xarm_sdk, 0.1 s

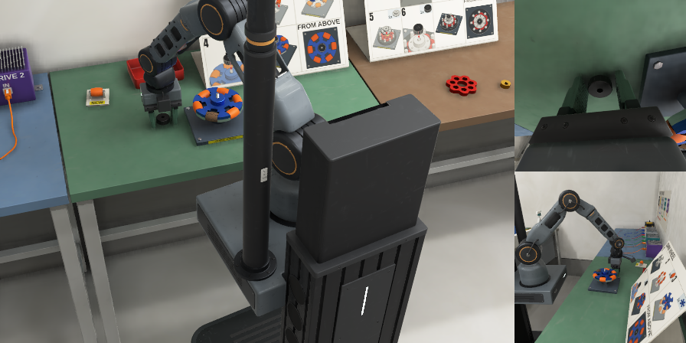R 499 148 14, 0 0 -100, -19 -98 0, 46. Base. Camera -918 626 1207, 65 -35 -68, -46 -89 2
arm.set_servo_cartesian([498.5, 148.0, 14.1, 180.0, -0.1, -11.2])
arm.set_gripper_position(413)
base.move(0.0, 0.0, 0.0)

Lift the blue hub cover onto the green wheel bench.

arm.set_servo_cartesian([498.5, 148.1, 23.0, 180.0, -0.1, -11.2])
